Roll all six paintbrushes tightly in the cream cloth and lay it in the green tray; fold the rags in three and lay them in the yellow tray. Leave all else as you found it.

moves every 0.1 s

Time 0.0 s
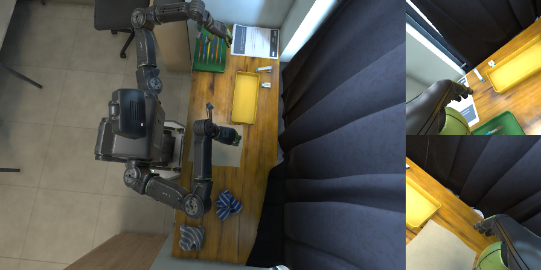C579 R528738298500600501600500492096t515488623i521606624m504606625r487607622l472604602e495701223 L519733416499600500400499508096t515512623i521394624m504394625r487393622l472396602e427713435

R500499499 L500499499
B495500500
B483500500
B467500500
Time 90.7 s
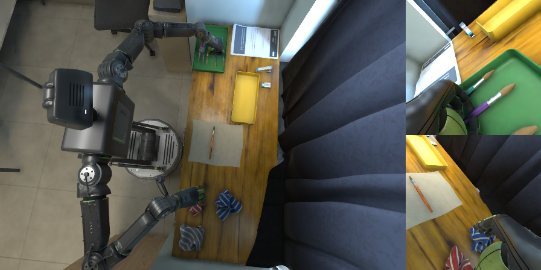C579 R486742232500600500596500527096t515488623i521606624m504606625r487607622l472604602e407701173 L521794441499600500400499507001t518466606i519443607m506456565r490458558l478459552e425728432

L499497500
L499494499
L500490499
L500488500
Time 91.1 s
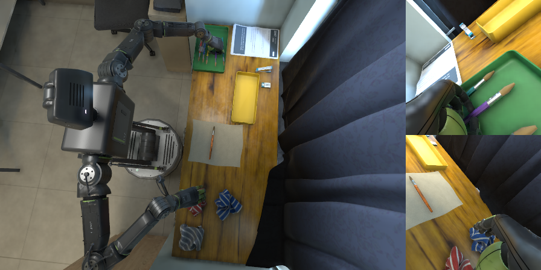C579 R486742232500600500596500527096t515488623i521606624m504606625r487607622l472604602e407701173 L520792441499600500400499507001t518466606i519443607m506456565r490458558l478459552e424727432

L500488500
L499488499
L499488499
L500489500
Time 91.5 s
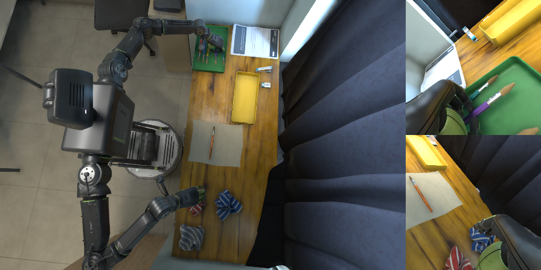C579 R486742232500600500596500527096t515488623i521606624m504606625r487607622l472604602e407701173 L520788441499600500400499507001t518466606i519443607m506456565r490458558l478459552e424725433

L500489500
L499489499
L499489499
L499490500
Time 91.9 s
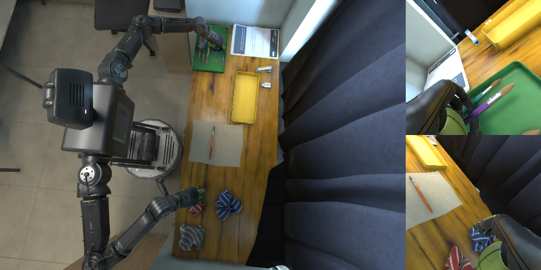C579 R486742232500600500596500527096t515488623i521606624m504606625r487607622l472604602e407701173 L520784441499600500400499507001t518466606i519443607m506456565r490458558l478459552e423723434

L500492500
L500494499
hold
L499498500
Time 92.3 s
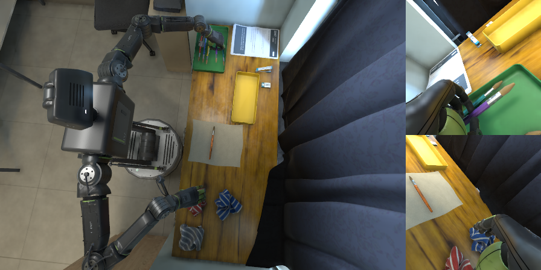C579 R486742232500600500596500527096t515488623i521606624m504606625r487607622l472604602e407701173 L521781441499600500400499507001t518466606i519443607m506456565r490458558l478459552e423722434

hold
hold
L499498494
L498496487
L498494481
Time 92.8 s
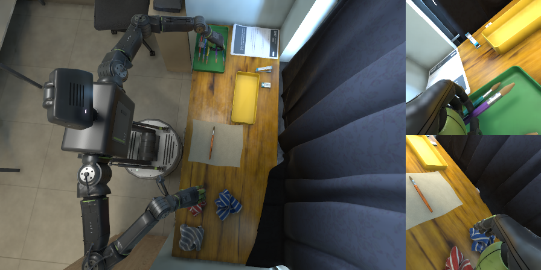C579 R486742232500600500596500527096t515488623i521606624m504606625r487607622l472604602e407701173 L520781438499600500400499507001t518466606i519443607m506456565r490458558l478459552e423722435

L498493475
L497493468
L496494463
L496496460
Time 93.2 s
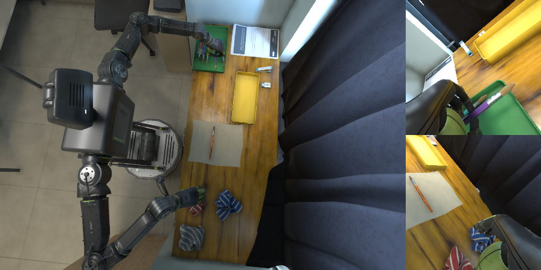C579 R486742232500600500596500527096t515488623i521606624m504606625r487607622l472604602e407701173 L520779428499600500400499507001t518466606i519443607m506456565r490458558l478459552e421720436

L497498459500501500500
L497500459
L497500460
L496500460500501500500
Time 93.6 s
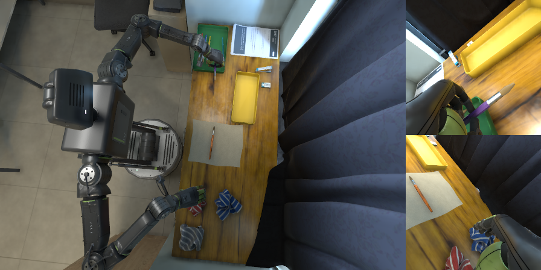C579 R486742232500600500596500527096t515488623i521606624m504606625r487607622l472604602e407701173 L518779408499600500400499508001t518466606i519443607m506456565r490458558l478459552e423723434

L496500460
L496500460500502500500
L496500459
L497500459
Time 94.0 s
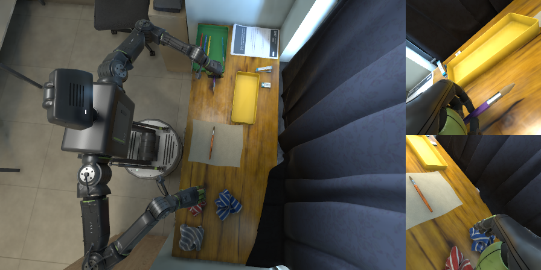C579 R486742232500600500596500527096t515488623i521606624m504606625r487607622l472604602e407701173 L517779391499600501401499510001t518466606i519443607m506456565r490458558l478459552e427729431

L497500460499501499500
L496500460
L496500460500501500500
L496500460e518514484
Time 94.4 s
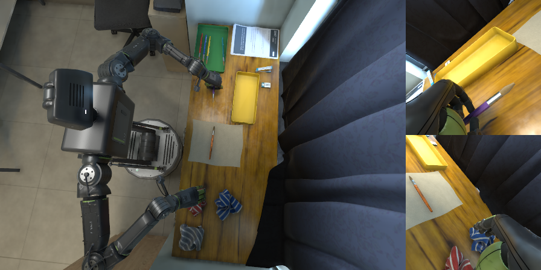C579 R486742232500600500596500527096t515488623i521606624m504606625r487607622l472604602e407701173 L516779373500600500401500512001t518466606i519443607m506456565r490458558l478459552e432737425

L496500460500502500500e518514482
L496500460
L496500460500501500500
L496500460500501500500
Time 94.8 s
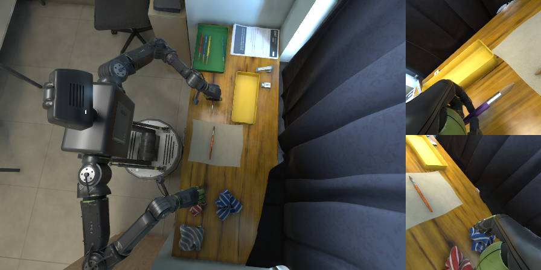C579 R486742232500600500596500527096t515488623i521606624m504606625r487607622l472604602e407701173 L514780358500600500401500513001t518466606i519443607m506456565r490458558l478459552e440743417

L496500461
L496501461500501500500
L496500461
L496500460500501500500
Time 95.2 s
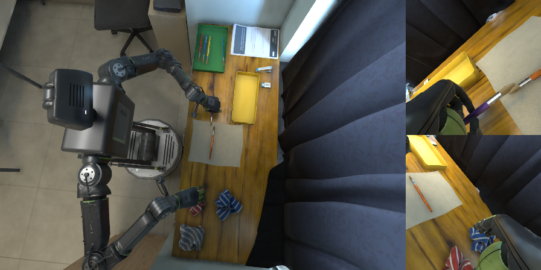C579 R486742231500600500596500527096t515488623i521606624m504606625r487607622l472604602e407701173 L513780339500600500401500515001t518466606i519443607m506456565r490458558l478459552e448750405

L496500460
L496500460500502499500
L496500461e514505471
L496500461
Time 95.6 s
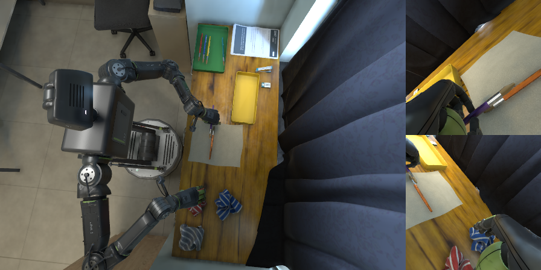C579 R486742231500600500596500527096t515488623i521606624m504606625r487607622l472604602e407701173 L512781321500600500401500517001t518466606i519443607m506456565r490458558l478459552e454753392

L496501461500501500500
L496505462
L496508464
L496511469
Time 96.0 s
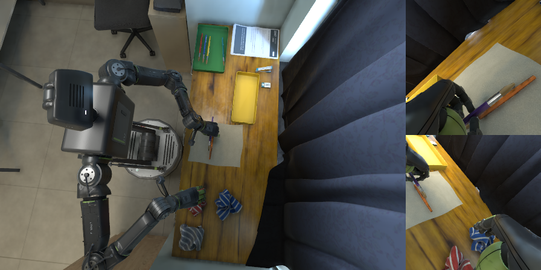C579 R486742231500600500596500527096t515488623i521606624m504606625r487607622l472604602e407701173 L510783304500600501402500518001t518466606i519443607m506456565r490458558l478459552e458756377

L497512476
L498511483
L498508489
L499503495
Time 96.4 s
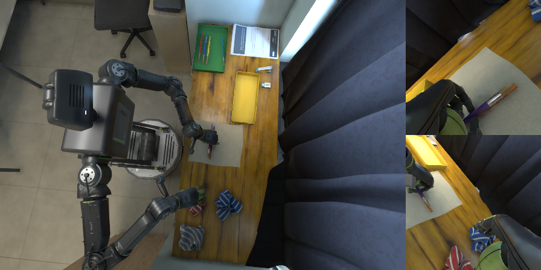C579 R486742231500600500596500527096t515488623i521606624m504606625r487607622l472604602e407701173 L510787296500600501402500518001t518466606i519443607m506456565r490458558l478459552e458758370

L499500499
hold
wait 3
L500499502
hold
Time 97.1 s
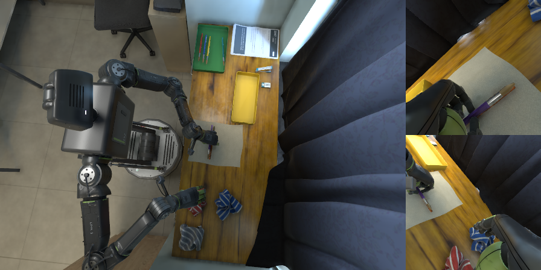C579 R486742231500600500596500527096t515488623i521606624m504606625r487607622l472604602e407701173 L510788295500600500402500518001t518466606i519443607m506456565r490458558l478459552e458758370

L499499502
hold
hold
L500500501
L500502501500501500500
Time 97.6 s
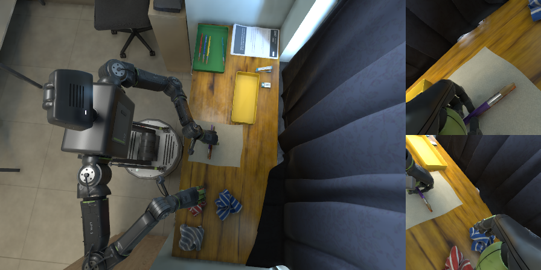C579 R486742231500600500596500527096t515488623i521606624m504606625r487607622l472604602e407701173 L510788296500600500402500518001t518466606i519443607m506456565r490458558l478459552e458758370

L500504501
L500505501499501500500
L500504501
L500503501
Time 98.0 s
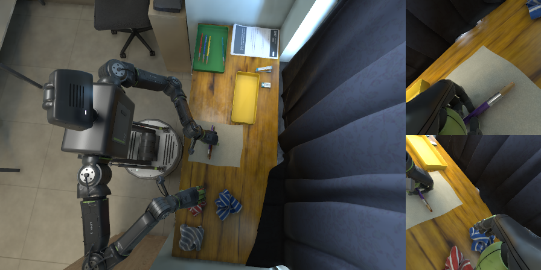C579 R486742231500600500596500527096t515488623i521606624m504606625r487607622l472604602e407701173 L510790296500600500402500519001t518466606i519443607m506456565r490458558l478459552e457758371

hold
hold
hold
Lt500498499i501502499
Lt499500500i500501500
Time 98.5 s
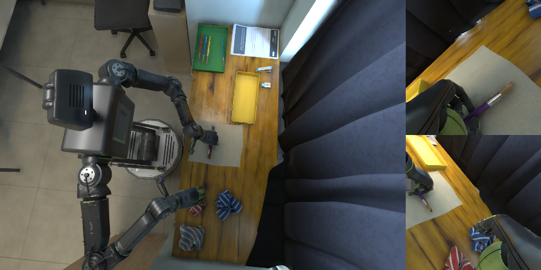C579 R486742231500600500596500527096t515488623i521606624m504606625r487607622l472604602e407701173 L510791296500600500402500519001t518466606i519443607m506456565r490458558l478459552e457759371

Lt500502500i500498500
Lt500505502i499496500
Lt500505500i499495500
Lt500503500i499496500m500500502r500500501l500500501
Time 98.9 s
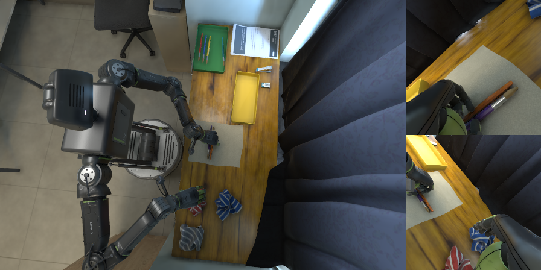C579 R486742231500600500596500527096t515488623i521606624m504606625r487607622l472604602e407701173 L510791296500600500402500519006t518469607i518440607m506456565r490458558l478459552e457759371

Li499497500m500501505r500501504
Li500498500m500500506l501503503
Lm500500506r500500504l501503504
Lm500500504r500499503
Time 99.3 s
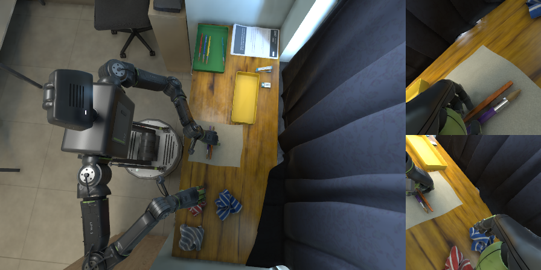C579 R486742231500600500596500527096t515488623i521606624m504606625r487607622l472604602e407701173 L510791296500600500402500519010t517471606i518436607m506456570r490459561l479461555e457759371

Lm500500503r500500502
Lr500500502l500500501
Lm500500501l500500501
L499496500t500501500i500498500r500500502
L499489500l501499501e506495500
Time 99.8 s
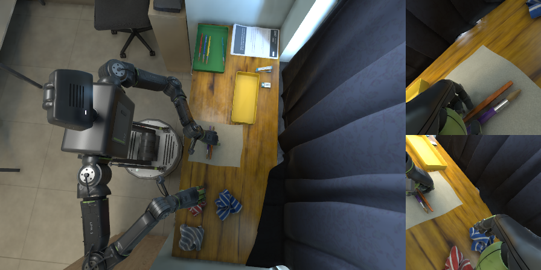C579 R486742231500600500596500527096t515488623i521606624m504606625r487607622l472604602e407701173 L510791296500600500402500519010t518471606i518436607m506456574r490459564l478462558e457758371

L498481502t499504500i499496500r500501501
L498474505l500499501
L499473514t499506501i499494500
L501478529500500498500t500504500
